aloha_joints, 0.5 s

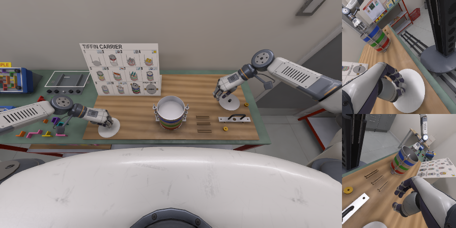R joints 65 63 -77 95 115 -71 -79, 473 -268 143, 0 0 -100, -20 98 0, 19, tips 15 30 124, 24 64 125, 7 64 125, -10 40 66, -21 39 59. L joints 45 83 -81 103 121 -49 -93, 350 362 41, -1 0 -100, -1 100 0, 10, tips 15 -31 125, 24 -58 126, 6 -54 126, -10 -40 66, -21 -39 59. Torso joints 807. Base. Head 0 63. Camera 113 0 648, 45 0 -89, 0 -100 0
[0.780, 1.446, -1.412, 1.803, 2.108, -0.862, -1.628, 0.10, 0.015, -0.031, 0.125, 0.024, -0.058, 0.126, 0.006, -0.054, 0.126, -0.010, -0.040, 0.066, -0.021, -0.039, 0.059, 1.139, 1.094, -1.349, 1.657, 2.004, -1.239, -1.374, 0.20, 0.015, 0.030, 0.124, 0.024, 0.064, 0.125, 0.007, 0.064, 0.125, -0.010, 0.040, 0.066, -0.021, 0.039, 0.059, 0.807, 0.000, 0.000, 0.000, 0.001, 1.101]

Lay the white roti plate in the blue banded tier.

[0.808, 1.482, -1.386, 1.856, 2.092, -0.900, -1.576, 0.00, 0.016, -0.048, 0.119, 0.022, -0.049, 0.122, 0.006, -0.048, 0.122, -0.010, -0.040, 0.060, -0.020, -0.040, 0.055, 1.139, 1.096, -1.349, 1.658, 2.005, -1.238, -1.374, 0.21, 0.015, 0.030, 0.124, 0.024, 0.064, 0.125, 0.007, 0.064, 0.125, -0.010, 0.040, 0.066, -0.021, 0.039, 0.059, 0.807, 0.000, 0.000, 0.000, 0.002, 1.100]
